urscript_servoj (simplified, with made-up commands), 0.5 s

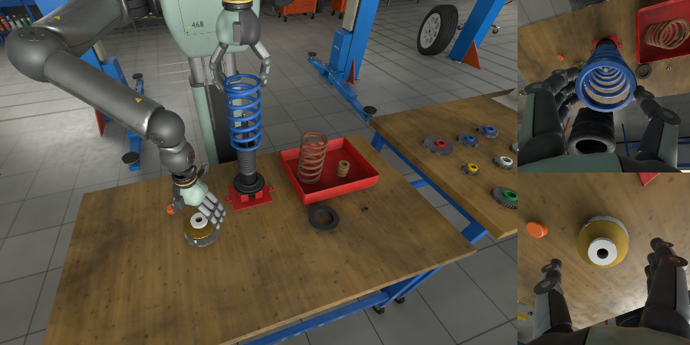R joints 84 31 -109 87 -67 -5 90, 541 -187 94, 0 0 -100, 56 83 0, 126, tips 0 -76 145, 23 74 147, 0 74 147, -23 74 147. L joints 135 11 -111 107 -63 40 80, 444 -3 434, -2 -2 -100, 29 96 -3, 85, tips 0 54 145, 23 -42 147, 0 -49 147, -23 -45 147. Torso joints 769. Base. Camera 990 -126 686, -67 20 -72, 30 95 -2
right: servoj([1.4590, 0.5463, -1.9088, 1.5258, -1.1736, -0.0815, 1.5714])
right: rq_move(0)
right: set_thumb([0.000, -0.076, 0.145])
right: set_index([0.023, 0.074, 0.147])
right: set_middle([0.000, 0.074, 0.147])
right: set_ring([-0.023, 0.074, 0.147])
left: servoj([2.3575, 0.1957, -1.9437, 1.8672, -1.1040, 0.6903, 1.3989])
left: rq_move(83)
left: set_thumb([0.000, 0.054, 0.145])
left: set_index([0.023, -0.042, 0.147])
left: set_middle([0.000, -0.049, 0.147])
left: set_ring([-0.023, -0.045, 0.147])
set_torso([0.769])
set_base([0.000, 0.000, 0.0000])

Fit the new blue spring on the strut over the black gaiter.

right: servoj([1.4574, 0.5467, -1.9094, 1.5269, -1.1719, -0.0838, 1.5720])
right: set_thumb([0.000, -0.075, 0.145])
left: servoj([2.1533, 0.1627, -2.0402, 1.9367, -0.9977, 0.4203, 1.4641])
left: rq_move(113)
left: set_thumb([0.000, -0.002, 0.130])
left: set_index([0.023, -0.010, 0.140])
left: set_middle([0.000, -0.015, 0.142])
left: set_ring([-0.023, -0.010, 0.140])
set_torso([0.771])
set_base([0.000, 0.000, 0.0002])
